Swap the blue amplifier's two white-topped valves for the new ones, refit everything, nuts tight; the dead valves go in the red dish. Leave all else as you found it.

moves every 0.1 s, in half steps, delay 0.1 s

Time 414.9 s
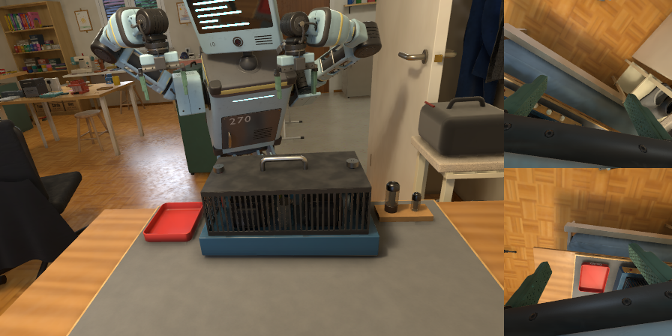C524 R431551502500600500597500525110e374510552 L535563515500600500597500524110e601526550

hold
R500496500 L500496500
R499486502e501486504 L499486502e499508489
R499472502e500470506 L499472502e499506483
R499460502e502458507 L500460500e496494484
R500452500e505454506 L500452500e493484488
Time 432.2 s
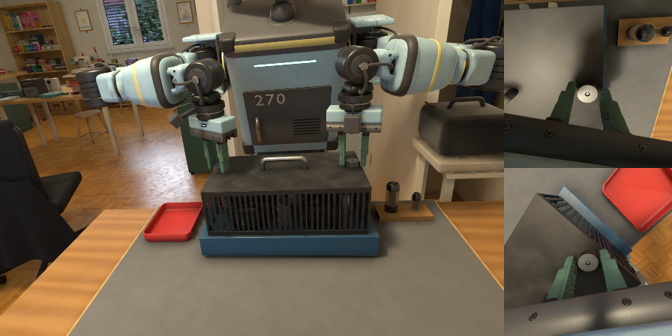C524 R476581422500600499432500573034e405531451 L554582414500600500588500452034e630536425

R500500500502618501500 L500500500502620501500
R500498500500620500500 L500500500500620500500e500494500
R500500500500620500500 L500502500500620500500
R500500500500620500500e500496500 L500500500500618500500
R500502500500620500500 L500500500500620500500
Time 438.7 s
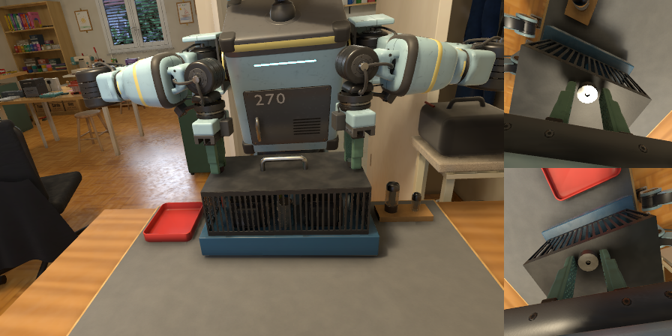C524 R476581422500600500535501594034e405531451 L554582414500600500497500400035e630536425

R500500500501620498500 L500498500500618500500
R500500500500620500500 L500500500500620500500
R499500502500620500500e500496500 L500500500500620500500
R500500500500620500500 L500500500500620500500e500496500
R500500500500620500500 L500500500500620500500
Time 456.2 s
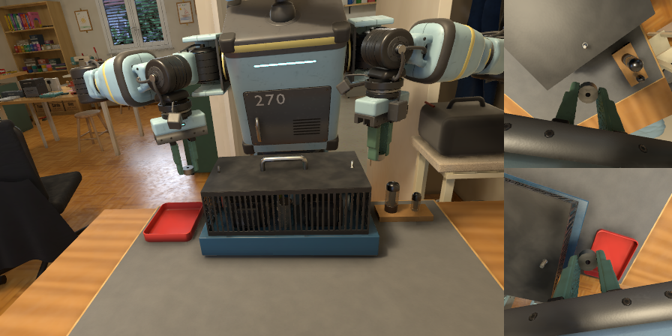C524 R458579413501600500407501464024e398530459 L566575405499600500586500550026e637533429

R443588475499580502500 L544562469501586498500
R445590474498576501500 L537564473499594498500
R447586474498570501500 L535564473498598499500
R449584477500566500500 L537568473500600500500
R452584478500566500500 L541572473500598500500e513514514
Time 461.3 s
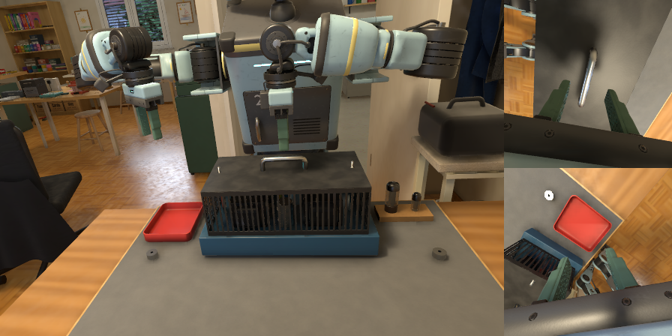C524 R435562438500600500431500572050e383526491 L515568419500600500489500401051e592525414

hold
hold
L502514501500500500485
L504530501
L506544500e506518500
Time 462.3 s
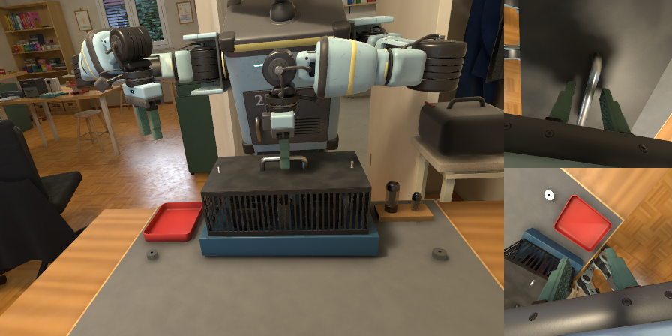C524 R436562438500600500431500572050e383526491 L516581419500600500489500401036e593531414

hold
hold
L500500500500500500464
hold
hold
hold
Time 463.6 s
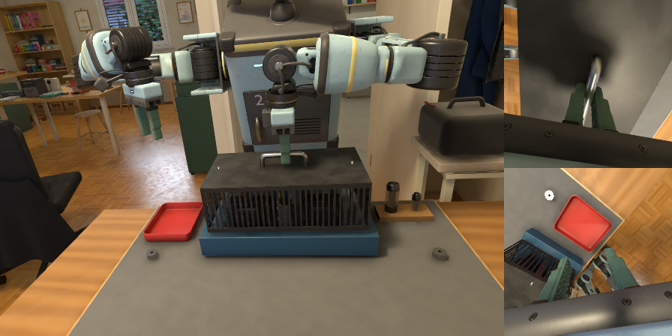C524 R436562438500600500431500572050e383526491 L516577419500600500489500401012e593530414

L499410502
L498400499e494438505
L498396499e501416511
L501396498e500414515
L506406479e506418521
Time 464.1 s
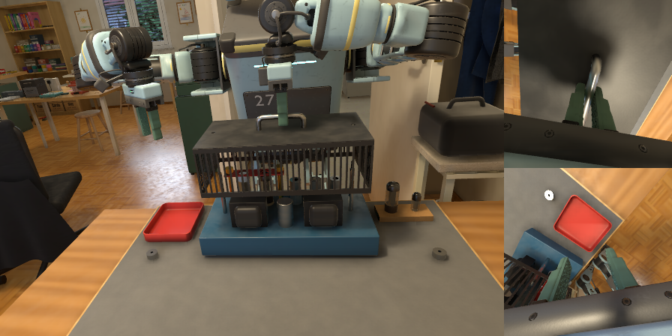C524 R436562438500600500431500572050e383526490 L517553419500600500489500401012e592516415

L514424454e509440517
L523456428e512478508
L528480412e513486506
L531498403e515490506
L531496401e503494503
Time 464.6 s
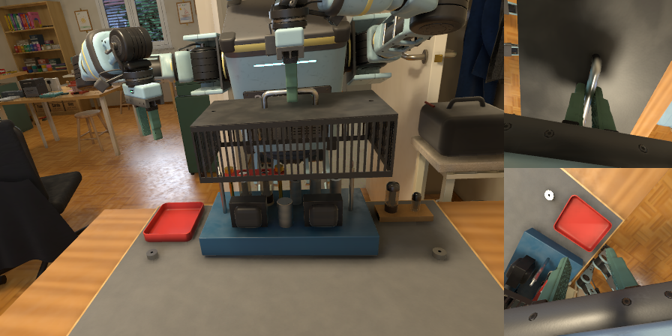C524 R436562438500600500431500572050e383526491 L521540402500600501488501401012e594503418

L531496403e492504498
L530502405e485510495
L528508404e476512495
L529518407e471516493
L527536416e473522494
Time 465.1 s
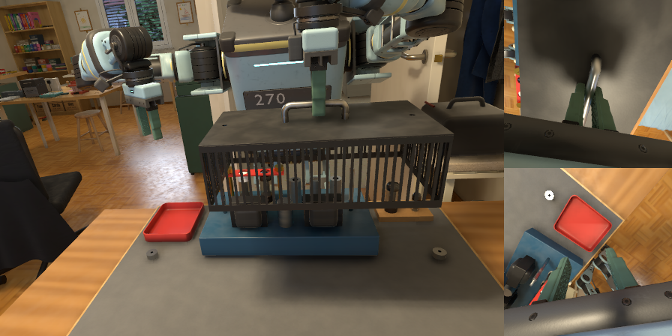C524 R436562438500600500431500572050e383526491 L529541376500600501488501401012e591504418

L524554424e473530492
L517574442e480538490
L512588460e491548489
L506600479498500499500e507552490
L500598492
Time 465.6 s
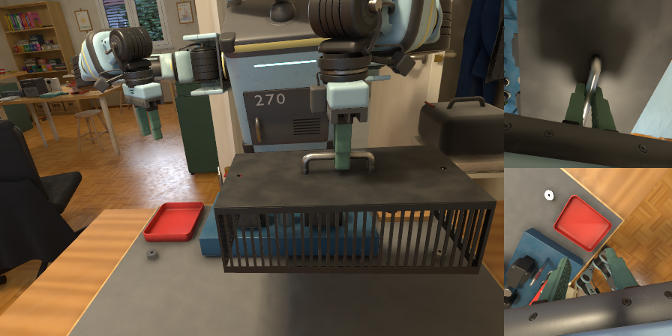C524 R436562438500600500431500572050e383526491 L533560360500600500489500401012e586514416

L500598500
L499598502
L502590501
L500580500
L500560500
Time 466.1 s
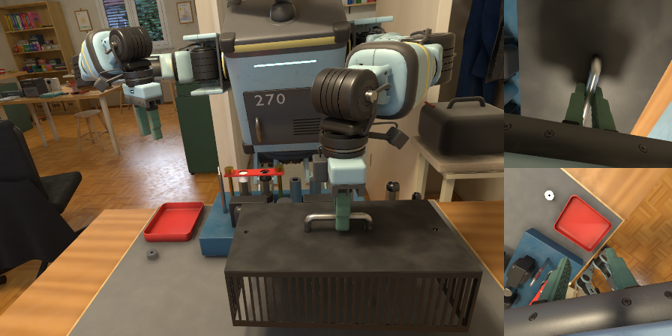C524 R436562438500600500431500572050e383526491 L533586359499600500489500401012e588528414

L499544502
L499528502
L499518502
hold
hold
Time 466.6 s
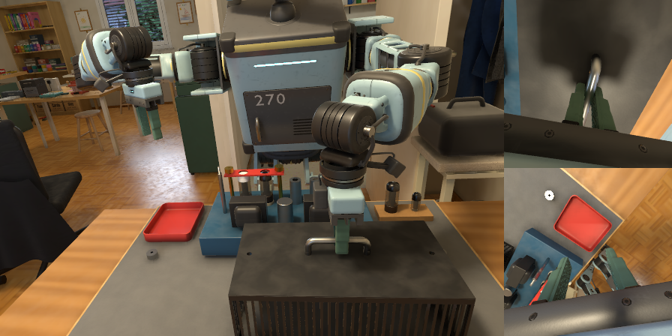C524 R436562438500600500431500572050e383526491 L533596359499600500489500401012e588535414

hold
L500500500
L500504500
L500496500
hold
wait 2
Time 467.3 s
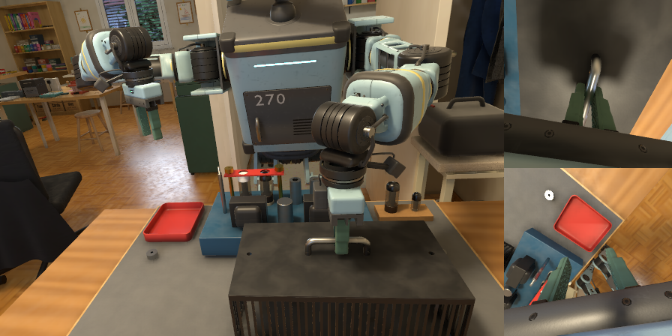C524 R436562438500600500431500572050e383526491 L533596359499600500489500401012e588535414

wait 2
L500500500500500500539
hold
L501500502501500498500
hold
L500500500
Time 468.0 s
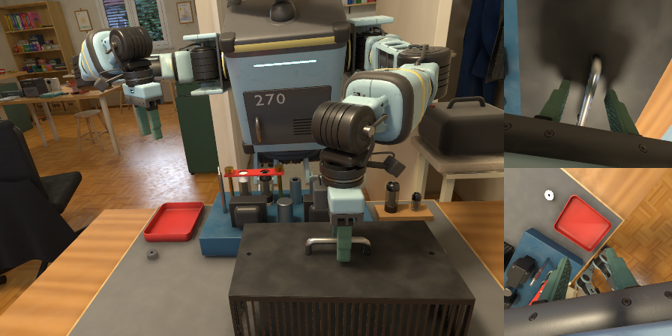C524 R436562438500600500431500572050e383526491 L533596359500600500489500401050e587535414

L500488500
L499468502
L500446521
L499436546
L499452573
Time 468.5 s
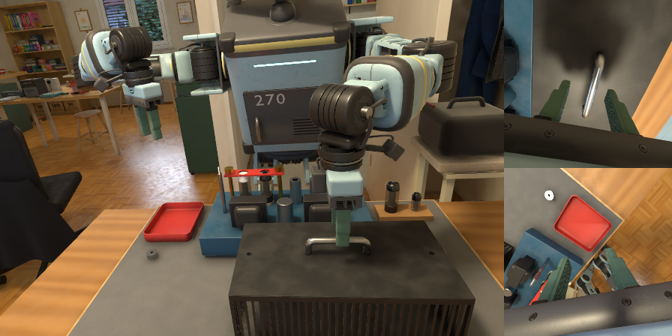C524 R435562438500600500431500572050e383526491 L533588362500600500489500401051e589532414

L499480596e563484506
L500500606e564492510
L501506609e552498509
L500508608e541502508
L499510610e535504508
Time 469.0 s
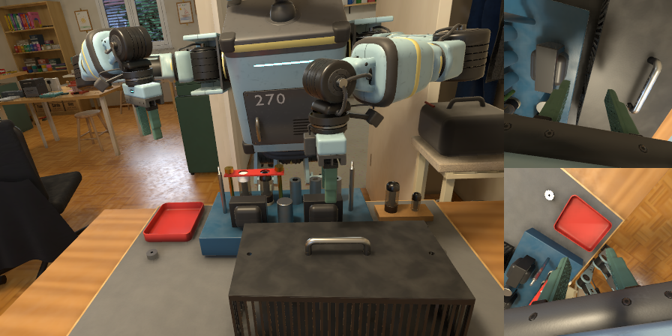C524 R436562438500600500431500572050e383526491 L534584388500600499489499401051e605527415

L500506608e527502508
L500506608e519502506
L500510608e510504503
L499508602e504504501
L499506581502502501500e498502499
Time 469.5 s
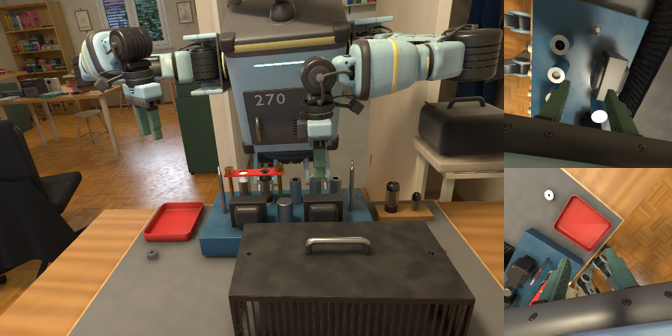C524 R436562438500600500431500572050e383526491 L535585417500600499489499401051e612528417

L500504558
L499504533
L499500512
hold
hold
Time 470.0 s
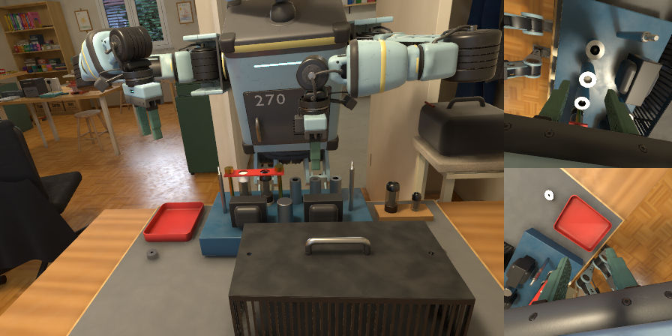C524 R436562438500600500431500572050e383526490 L535586428500600499488499401051e611529417

L500516500502500501492
L502532501
L502550501
L502556501
L500550500
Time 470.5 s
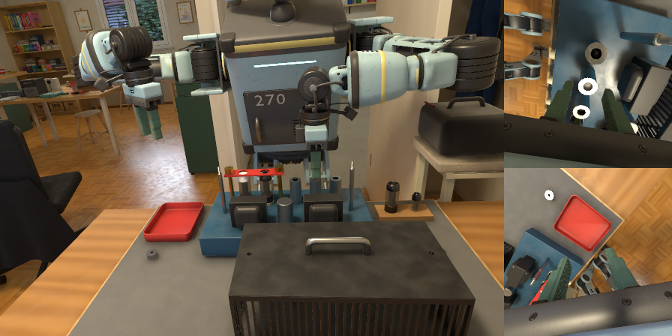C524 R436562438500600500431500572050e383526490 L535594428500600501488501401043e612532417

L500536500498500499500
L500518500
L500506500
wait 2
L500500500500500500460
L500500500500500500460
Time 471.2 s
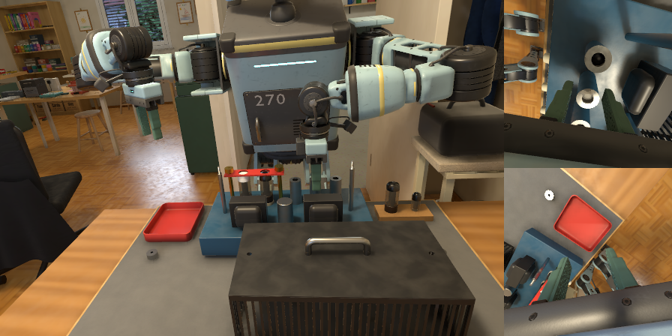C524 R436562438500600500431500572050e383526490 L535600428500600500488500401043e611537417

L500500500500500500462
hold
R504502499500510500500 L500494500
R513504500500528500500 L500484500
R525506499500554500500 L500464500
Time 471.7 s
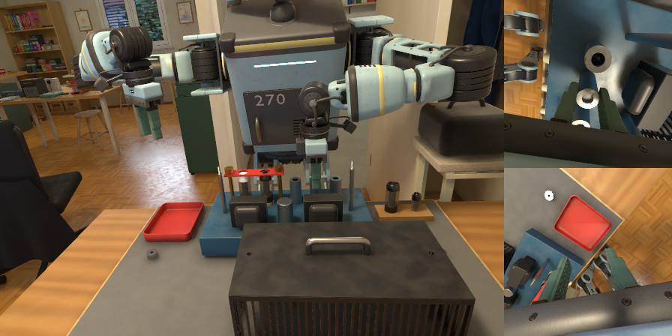C524 R436562438500600500433500574050e383526490 L535600428500600500488500401028e611537417

R536508498500578500500 L499446502e501464498
R541510495500594500500 L500434494e504456499
R543512496500600500500 L499420481502500501500e506452502
R543512496500598500500 L501424463
R543512496500598500500 L500450435
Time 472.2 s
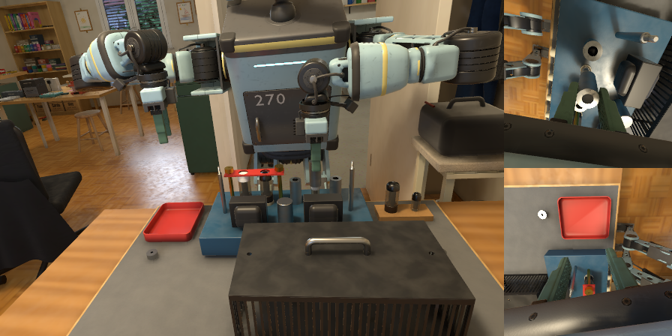C524 R445565437499600500498500600050e385525483 L535585426500600500488500401028e612528417

R543512496501600498500e516490465 L503474411
R543512494501600498500 L502492401
R545510495500604500500 L504498395
R547512497500604500500 L504504395
R547512497501604498500e524492461 L504506395e471502492
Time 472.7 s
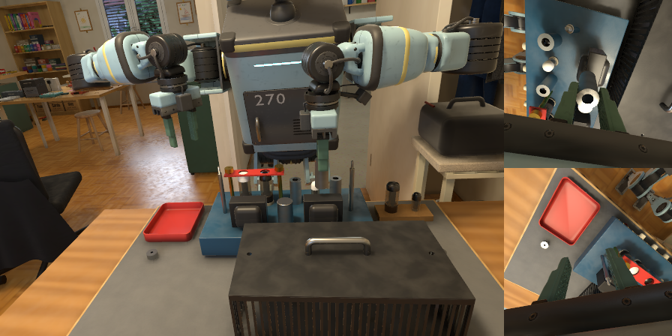C524 R457568435500600500578500562050e390524472 L535578404500600501488501401028e611526417

R545512496501604498500e526490462 L501510398e467500492
R545510495500604500500e528492460 L501514402e465504492
R543510496500604500500e528492462 L502526428
R541510495500604500500e525496466 L503538455
R535508496501604498500e522496473 L500534479
